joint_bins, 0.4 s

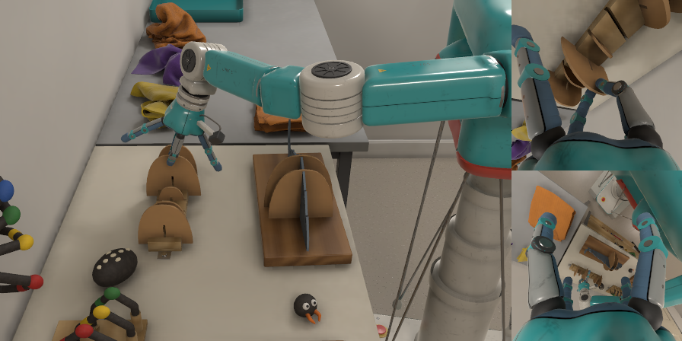R joints 122 47 -55 109 135 -104 11, 248 -80 440, 0 0 -100, 0 100 0, 126, tips 0 -73 123, 72 0 123, 0 72 123, -72 0 123. L joints 81 31 -72 57 69 -73 -35, 662 186 97, 34 7 -94, -20 98 0, 2, tips 0 7 124, 94 0 111, 0 -8 125, -96 0 109. Torso joints 426. Camera 333 1101 682, 15 -83 -54, -98 -18 1

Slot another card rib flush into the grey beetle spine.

128 128 128 128 128 128 128 255 128 128 128 128 128 128 128 128 128 128 128 128 137 144 135 158 132 108 140 0 128 113 115 123 128 133 128 149 107 133 128 132 128
